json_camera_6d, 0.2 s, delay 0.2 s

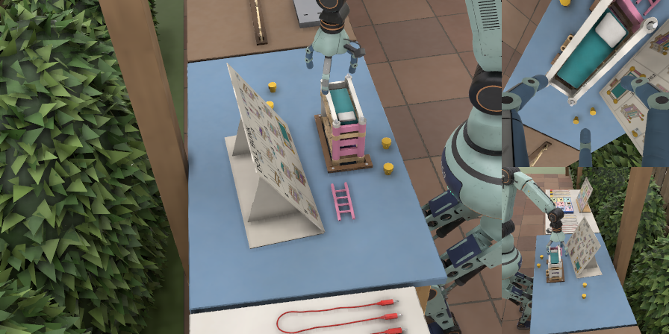R 209 -249 1551, 5 66 75, -96 24 -15, 112, tips 0 -65 147, 54 31 147, -56 32 147. Base. Camera 1164, -10 -70 -71
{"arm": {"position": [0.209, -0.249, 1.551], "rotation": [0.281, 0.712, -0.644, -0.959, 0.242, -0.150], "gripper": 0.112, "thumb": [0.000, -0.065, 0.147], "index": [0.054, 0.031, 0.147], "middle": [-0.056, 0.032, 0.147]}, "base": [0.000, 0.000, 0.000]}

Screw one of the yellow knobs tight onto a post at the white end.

{"arm": {"position": [0.129, -0.270, 1.611], "rotation": [0.545, 0.597, -0.588, -0.837, 0.430, -0.339], "gripper": 0.083, "thumb": [0.000, -0.055, 0.147], "index": [0.039, 0.022, 0.147], "middle": [-0.040, 0.023, 0.147]}, "base": [0.000, 0.000, 0.000]}
